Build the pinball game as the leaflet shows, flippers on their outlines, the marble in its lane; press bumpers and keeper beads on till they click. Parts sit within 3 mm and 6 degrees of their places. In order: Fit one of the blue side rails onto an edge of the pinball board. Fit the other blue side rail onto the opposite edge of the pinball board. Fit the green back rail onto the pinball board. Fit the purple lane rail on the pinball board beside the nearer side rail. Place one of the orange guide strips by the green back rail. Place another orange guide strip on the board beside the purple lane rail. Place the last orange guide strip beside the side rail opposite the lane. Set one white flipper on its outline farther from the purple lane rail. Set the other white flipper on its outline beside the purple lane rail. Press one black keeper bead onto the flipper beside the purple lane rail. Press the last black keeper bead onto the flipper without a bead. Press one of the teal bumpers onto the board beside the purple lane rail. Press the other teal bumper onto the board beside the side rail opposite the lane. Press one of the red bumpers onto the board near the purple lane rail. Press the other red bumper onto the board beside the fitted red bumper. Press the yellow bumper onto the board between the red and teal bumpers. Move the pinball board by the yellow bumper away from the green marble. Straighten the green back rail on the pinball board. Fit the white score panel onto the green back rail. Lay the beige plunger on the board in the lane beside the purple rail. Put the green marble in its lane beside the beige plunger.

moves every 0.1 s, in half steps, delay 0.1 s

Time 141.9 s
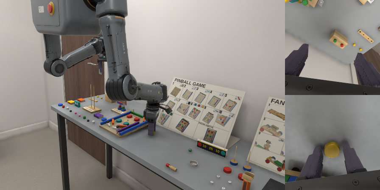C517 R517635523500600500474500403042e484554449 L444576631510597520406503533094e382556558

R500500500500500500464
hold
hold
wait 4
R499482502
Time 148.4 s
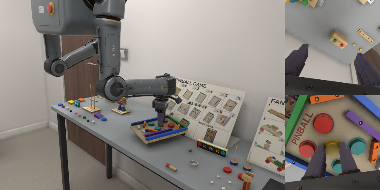C517 R532619516503600503467504406030e472556459 L444575631511597520406503533094e382556558

R610494430497522501500e555498521
R610496430497522501500e568494512
R610498430499522502500e577490499
R608498431499520502500e582484486
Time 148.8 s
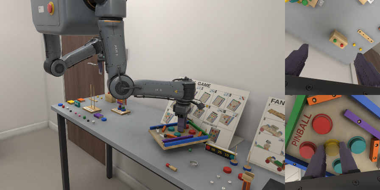C517 R555619500502600502452502412030e483556464 L444576631510597520406503533094e382556558

R605504431497520501500e585478473
R574504450497516501500e561482475
R529502480
R500502500
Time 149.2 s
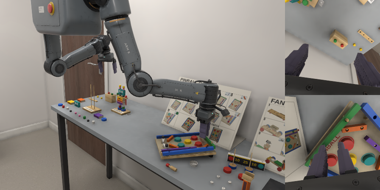C517 R577619486500600500440501420024e500551460 L445576631511597520406504533094e382556558

hold
hold
hold
R500498500
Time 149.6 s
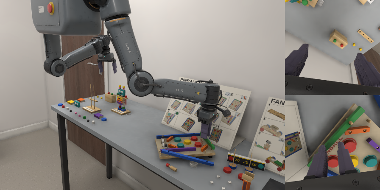C517 R577619486501600500439501420024e500551460 L444576631510597520406503533094e382556558

R498484499500502500500
R495470497502510501500
R484472488503540502500
R473484476505562503500
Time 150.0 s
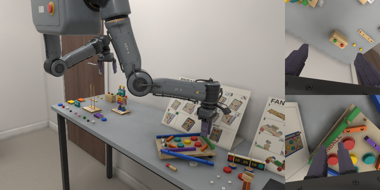C517 R577616485500600501437501423024e499552464 L444576631510597520406503533094e382556558

R478496479505544503500e456510524
R493500493502516501500e469508509
Re477506502
Re479504499
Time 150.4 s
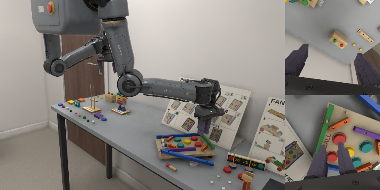C517 R573614482499600504416502446024e490554470 L444576631510597520406503533094e382556558

Re481504497
hold
Re485504498
hold
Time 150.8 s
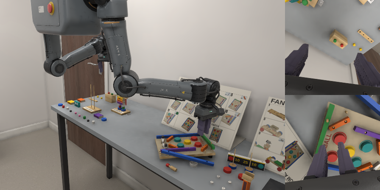C517 R573614482499600504416502446024e487555470 L444576631510597520406503533094e382556558

Re486502496
hold
hold
R499500497500504500497
